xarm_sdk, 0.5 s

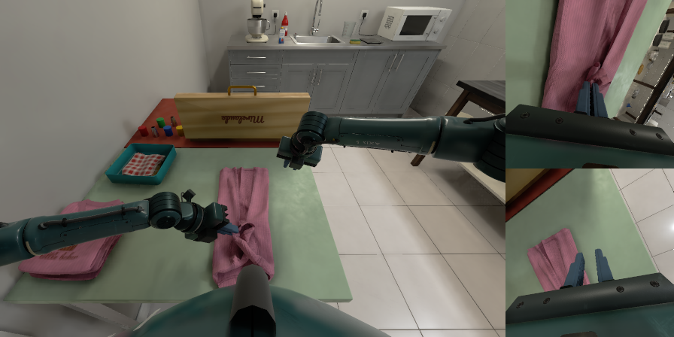R 575 -122 931, 44 4 -90, -22 -96 -15, 20. L 396 56 845, 21 -61 -76, 12 -76 64, 3. Base. Head 0 43. Camera 112 0 1349, 73 0 -68, 0 -100 0
right.set_servo_cartesian([575.4, -122.5, 931.2, -170.2, -24.4, -17.0])
right.set_gripper_position(158)
left.set_servo_cartesian([396.3, 56.3, 845.0, 140.2, -5.1, 13.0])
left.set_gripper_position(25)
base.move(0.0, 0.0, 0.0)
head.move(-0.1, 43.1)

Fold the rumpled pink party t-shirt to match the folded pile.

right.set_servo_cartesian([575.4, -122.4, 931.3, -170.2, -24.4, -17.0])
left.set_servo_cartesian([387.0, 69.2, 837.4, 135.0, -5.4, 21.0])
left.set_gripper_position(31)
